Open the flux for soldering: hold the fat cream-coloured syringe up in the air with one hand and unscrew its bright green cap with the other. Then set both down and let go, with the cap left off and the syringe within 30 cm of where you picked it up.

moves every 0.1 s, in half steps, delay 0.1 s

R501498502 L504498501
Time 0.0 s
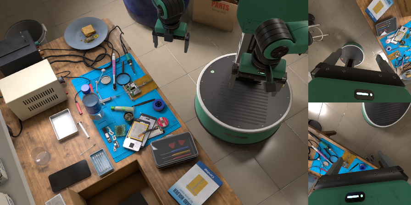C560 R506737451500600500597500475110e469664534 L564693372500600500403500526110e654651389

hold
R498498500
R494500499498496501500 L501498502
R488502497498494501500e493520504
R482502498498490501500e490530508
R475504494496488501500e490534508
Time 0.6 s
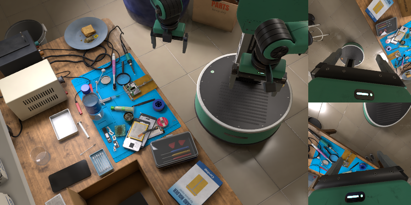C560 R504738450499600499597500477110e468665535 L563693372501600500403500526110e654651389

R471506493496486501500e489534510
R467510492496484501500e488544507
R465514490497480503500e485548504
R464516487497478503500e483554502
R463520485497474503500e483560496
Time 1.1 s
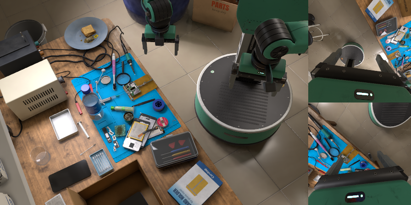C560 R495741448499600495600501493110e466675537 L563693372501600500403500526110e654651389

R461524482497472503500e482566489
R462526478499468506500e481564483
R463528475500466508500e481562475
R466530471502462509500e481562469
R469530468504460509500e481556460
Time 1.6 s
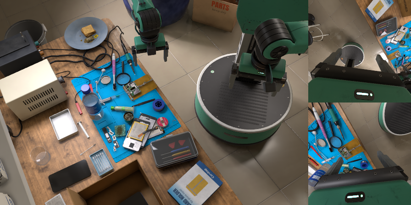C560 R484749442497600494598505522110e461691535 L563693372501600500403500526110e654651389

R470530464505458512500e480550454
R473528460507456514500e484548449
R475524457509454514500e485544443
R476520455510454517500e488532439 Le496500501
R476514455512454519500e487520435 L504498501
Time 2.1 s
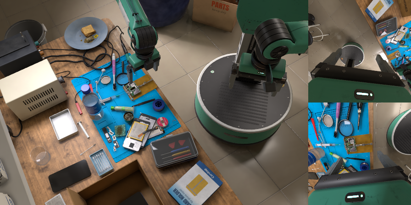C560 R477756431488599498580511559110e457704523 L563693371501600500403500526110e654650389

R472506448513450524500e489514427
R472500446515450524500e491504426
R474496453515458522500e493494435
R475488459517462523500e497490437
R476482461517464525500e498488440
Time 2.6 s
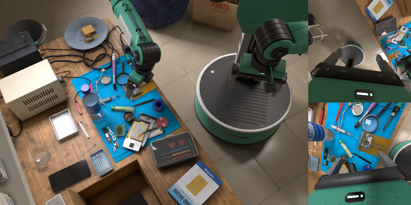C560 R469758418470595502548513587110e455706507 L563693371501600500403500526110e654650389

R478478464517468523500e501482447 Le496504499
R477476468515472522500e503480453
R478474472514476520500e504478460 Le494502501
R481474477514478518500e505476462
R484474480512482517500e503480470
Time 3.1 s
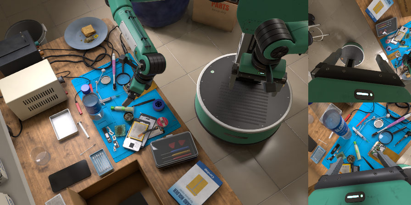C560 R463752409451587505521506598110e456701494 L564693371501600500403500526110e654650389

R487476485509486514500e505484472
R490482489508490510500e502488482
R493486494504494507500e504490484
R497490497501498504500
hold
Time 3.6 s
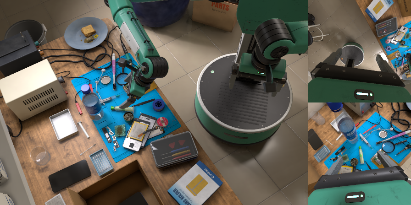C560 R459748406442581506510500599110e457697488 L564693371501600500403500526110e654650389

hold
hold
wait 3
R504496501
R505494503
hold
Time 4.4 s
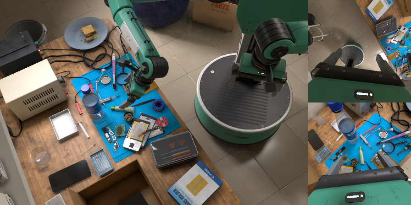C560 R459748406442581506510500599110e457696488 L563693371501600500403500526110e654650389

hold
R502498500
R502498500500500500460 L503498503500500500460
R498512501502500500460 L503498503500500500460
R491530502502500500460 L503498503500500500460
R487546501500500502460 L502498500500500500460
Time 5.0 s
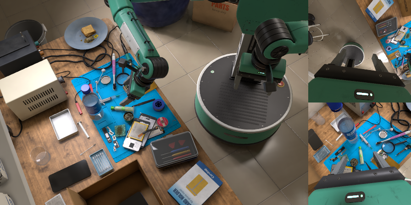C560 R459749406442581507511499599074e457697488 L564693372501600501403501526072e654650389

R485552503500500502462 L502498500500500500467
R485556503500500500500
R485556503
R487556503
R487554503500502500500
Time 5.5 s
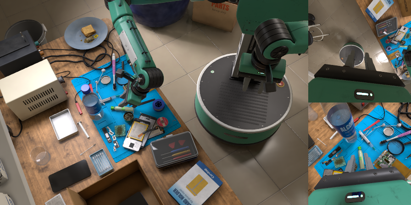C560 R454764406441581507511499599028e456701488 L564693371501600501403501526032e654650389

R487550503
R489542502
R493532502e500502492
R495522503
R500512502
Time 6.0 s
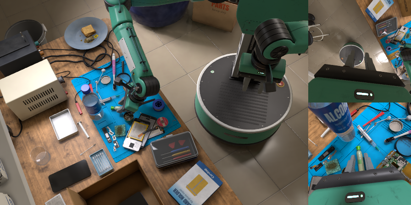C560 R451776406442581508512499599028e457704487 L563692371501600501403501526032e654650389

R501504502
hold
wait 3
L503498503
L505496503
L505496503
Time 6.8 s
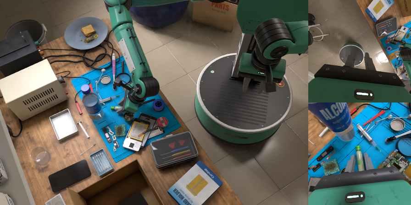C560 R451778406442581507512499599028e457704487 L564693372501600501403501526032e654650389

hold
hold
R502498500500500500472
hold
hold
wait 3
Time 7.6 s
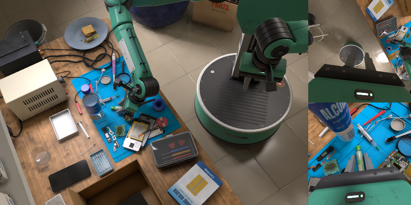C560 R451778406442581507512499599027e457704487 L564692372501600501403501526032e655650389

R502496500
R504482501 L496502501500500502500
R510460500 L487510501
R516434500 L475516500504504507500
R521416497500498502500 L466520498507506512500
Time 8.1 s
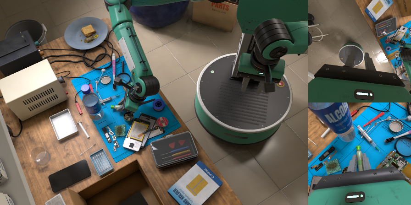C560 R452774406442581507511499599018e456703487 L562693372500600501403500526032e654651389

R522418493497486503500 L455526497512510519500
R521436489494466507500 L447532497515514524500
R522450485492444515500 L441534498518514529500
R526452479490428522500 L438534499517514533500
R535452474490418533500 L438532499516516535500
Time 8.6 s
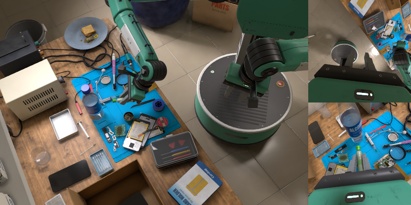C560 R457756404438578490488503599018e456700494 L549701370483598513408479534032e649662384

R542454471488416540500 L438532499514516534500
R549460469489418547500 L437534497514514534500
R553464470487422552500 L436534499514514534500
R555468470485428560500 L438532499514512534500
R557470471482434566500 L441530504512512536500
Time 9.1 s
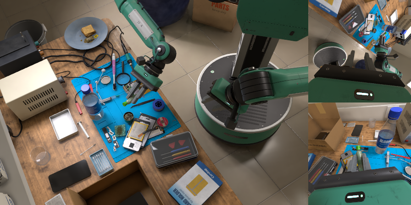C560 R468746396440550437424492565018e456703510 L532710370457585530425448541032e644679380

R561474470479440571500 L445530507510510535500
R562476472476444574500e500504502 L448530510510510533500e473562502
R562476474473452578500 L454526513509508529500
R561474476470458579500 L461522515506506526500
R560480480468468574500 L470518515505504520500
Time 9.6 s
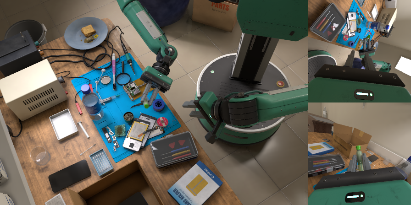C560 R483738388466501406421446528018e456705514 L517718371438566543448425540032e638696379

R558482483467476568500 L476516515503504513500
R551484486474482549500 L482512514500502508500
R542486490483490529500 L487510511501500504500
R528490494490496514500 L494504509
hold
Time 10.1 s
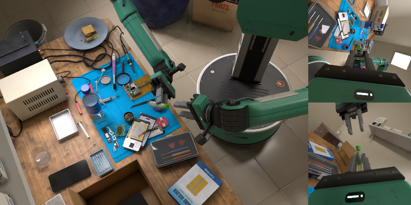C560 R496734383493467406451419532018e455708504 L510723374432557547458418540032e634704380

R504496499
hold
hold
hold
L495510513
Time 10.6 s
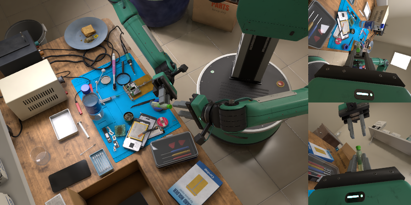C560 R498734383494466406453418533018e455708502 L509723375432557547458418539032e634704380

L486524523498500500500
L481530528
L480526524
L483520519
L488512514
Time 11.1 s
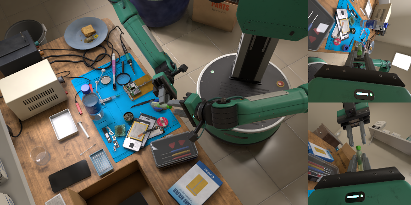C560 R497734383494466406453418533018e455708502 L505730380433558546458419540032e631707382

L496504507
hold
hold
L503498503500500500468
hold
hold
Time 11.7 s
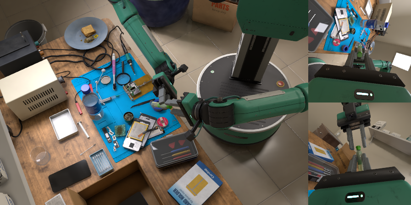C560 R498734383494466406453418533018e455708502 L503731381433558546458419540031e630708383

hold
L502498500510492494500
L502498500525478481500
L502496500547460468500
L503496503567442454500
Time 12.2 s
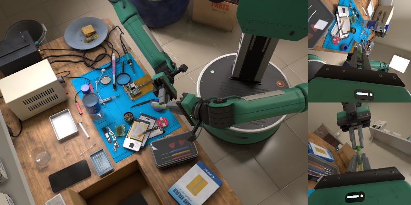C560 R498734383494466406453418532018e455708502 L503731381433558546451418530015e629707383

L504498501577432447500
Re499500494 L504496501582430444500e496472501
L502498500584428442500
L502496500582428444500
L503498503580430443500
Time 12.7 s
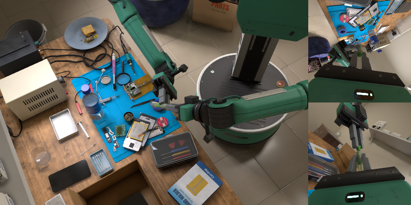C560 R497734383494466406453418533018e455708502 L503731381433557547427460444014e630701382

L503498503582430444500
L501498502582430444500
L501498502582430444500e490468508
L501496502582430444500
L503496503582430444500
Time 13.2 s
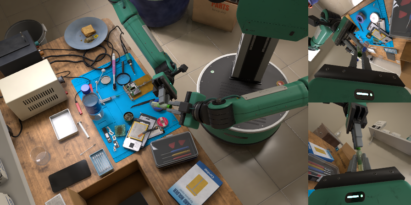C560 R497734383494466406453418533018e455708502 L503731381433557547480547414014e630694383

L503498503582430444500
L501498502582430442500
L501496502582430442500
L501496502582430444500
R504496501500500502500 L501496502582430444500
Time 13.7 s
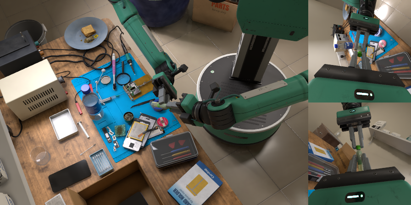C560 R497734383494466406453418533018e455708502 L503731381433558547556581481014e628686385

L501498502582430444500e484474517
L501498502582430444500
L501496504582430444500
L501496504582430444500
R504498501 L501496502582430444500e485488513
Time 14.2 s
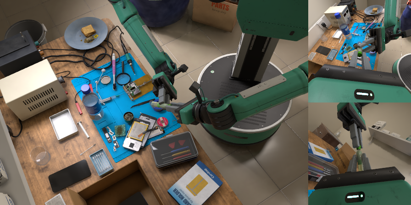C560 R497734383494465406453418533018e455708502 L503731381433557547568524569014e626678388

L501498502582430444500e490502506
L501498502582430444500
L501498502564446456500
L501496504532472479500
L504494501
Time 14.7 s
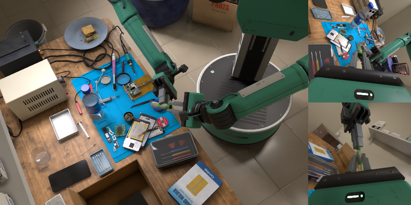C560 R497734383494465406453418533018e455708502 L503731381433558546509444582014e624675391

L509492498
L509490496
hold
hold
hold
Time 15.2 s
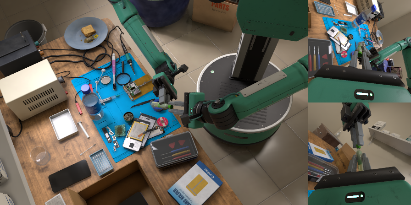C560 R498733383494465406453418533018e455708502 L504730380433558546504441580014e625674390

R487510511 L518486494
R472522522500500498500 L531476489498502501500
R465526524508504485500 L535484498482512506500
R464524522518510467500 L531500516466522512500
R458522521527516449500 L523510524455532518500
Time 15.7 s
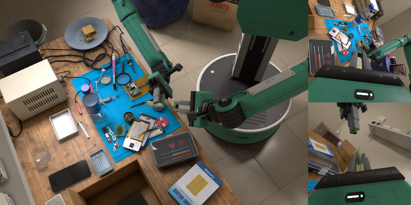C560 R492738387490470405448420531018e455708506 L509728380433560545511448585014e629670389

R452522519533524434500 L519512523448538518500
R448520520532532426500 L515512524444540517500
R447516522531538423500 L515512524444542517500
R447514524527546424500 L517512525444544517500
R449514525524552428500 L517512523445544515500
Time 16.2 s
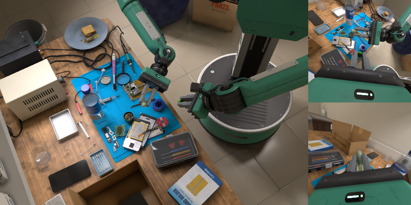C560 R477744392459513410415457532018e456706517 L514731386437569537548497588014e634665389

R451516525521560431500 L515512522447546514500
R448516528518566434500e495482460 L515512524448546512500e498498500
R450520529515572440500e494478449 L515512524448548510500e501488506
R454522530513576448500 L517512525448550510500e498484510
R458530529513582454500 L517512525449550508500e495484511
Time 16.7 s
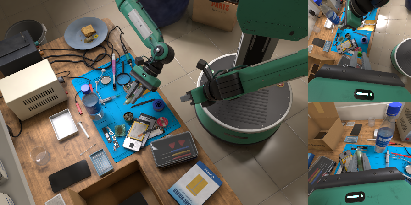C560 R464749399438557446434499575018e456702511 L517735392443578527577539550014e636661390

R462536528514584460500 L517512523451552507500e495486511
R469538525512582468500 L517512523452552505500e493486511
R478540523511576478500 L517512525452554503500e491490510
R483542519509558488500 L516512527454554503500e491490512
R485546513506538493500 L517512525454556501500e490488514
